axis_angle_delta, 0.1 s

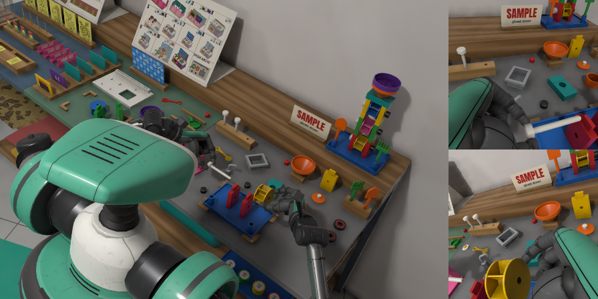R 529 -94 138, -1 86 -51, 100 0 -2, 35, tips 15 12 124, 15 80 126, 6 44 67, -10 41 60, -21 40 55. L 532 134 116, 0 -64 -77, -100 0 0, 9, tips 15 -29 124, 15 -61 126, 6 -45 63, -11 -42 56, -22 -42 51. Base. Camera -262 -451 1079, 61 41 -67, 63 -77 10

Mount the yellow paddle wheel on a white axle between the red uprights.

right position: 0.0 0.0 0.0; gripper: 1.9; thumb: 0.1 0.6 0.0; index: 0.0 -0.6 0.0; middle: 0.0 0.0 0.0; ring: 0.0 0.0 0.0; little: 0.0 0.0 0.0
left position: 0.0 0.1 -4.1; rotation: -0.26 -0.59 0.76 0.1; gripper: 0.0; thumb: 0.1 -1.1 -0.3; index: 0.1 1.1 -0.3; middle: 0.0 0.0 0.0; ring: 0.0 0.0 0.0; little: 0.0 0.0 0.0
base: 0.0 0.0 0.0
